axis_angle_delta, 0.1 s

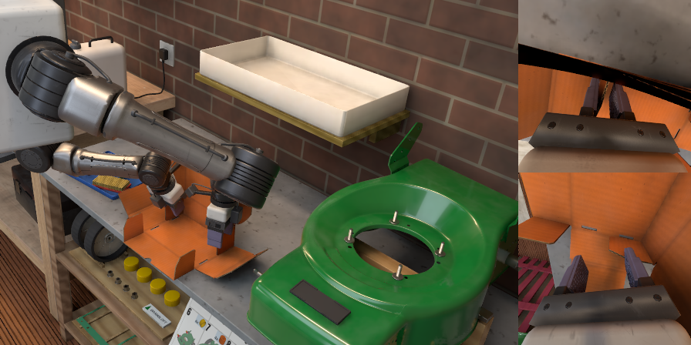R 428 -173 81, -6 -1 -100, 80 60 -5, 60. L 407 49 43, 41 14 -90, 33 -94 0, 20. Base. Camera -203 -1199 960, 51 71 -49, 83 -55 8

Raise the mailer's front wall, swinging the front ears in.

right position: -0.1 0.0 -0.4; rotation: -0.59 0.77 -0.26 0.7; gripper: 6.0
left position: -0.3 0.0 0.5; rotation: 0.44 -0.55 0.71 0.7; gripper: 3.2
base: 0.0 0.0 0.0
